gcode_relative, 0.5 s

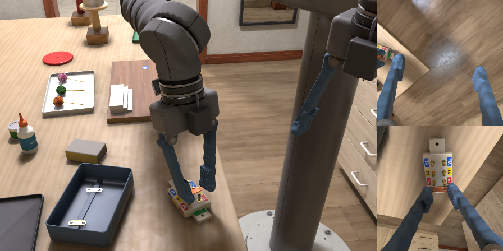R 568 70 873, 3 21 -98, -99 13 0, 27. L 495 266 1025, 0 0 -100, 0 100 0, 124. Camera 907 399 1327, -57 -59 -57, -71 70 0

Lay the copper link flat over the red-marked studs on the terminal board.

T1 G91 G1 X0.0 Y0.1 Z-9.2 A0.0 B0.0 C0.0 S25.8
